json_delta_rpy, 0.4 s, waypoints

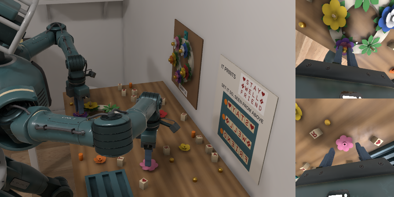R 426 -261 46, 0 1 -100, -51 -86 0, 66. L 291 124 53, -1 0 -100, 25 -97 0, 15. Base. Camera 28 -1060 753, 39 79 -48, 90 -43 1

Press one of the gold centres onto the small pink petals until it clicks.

{"right": {"position": {"x": 0.0, "y": 0.0, "z": -31.3}, "rotation": {"roll": -0.2, "pitch": 0.2, "yaw": 0.4}}, "left": {"position": {"x": 0.0, "y": -0.1, "z": -0.3}, "rotation": {"roll": -0.3, "pitch": 0.1, "yaw": 0.9}, "grip": 0.08}, "base": {"forward": -0.1, "left": 0.1, "turn_left": 0.0}}
